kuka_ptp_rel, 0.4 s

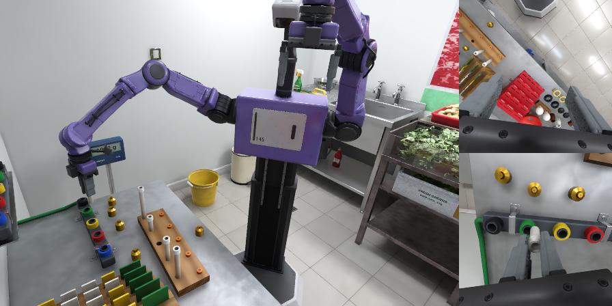R joints 143 46 -14 74 -11 -67 13, 473 -596 141, 0 1 -100, 34 94 1, 18. L joints 159 -5 30 45 57 -151 90, 460 73 581, 0 0 -100, 0 100 0, 94. Torso joints 812. Base. Camera 1106 76 704, -87 -23 -44, -28 96 4

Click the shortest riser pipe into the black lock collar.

R: PTP_REL {A1 -0.79, A2 5.85, A3 -1.60, A4 -9.09, A5 1.42, A6 -4.97, A7 -6.47}
R: GRIP(0.5)
L: PTP_REL {A1 -0.03, A2 0.09, A3 -0.04, A4 0.04, A5 -0.10, A6 0.08, A7 -0.14}
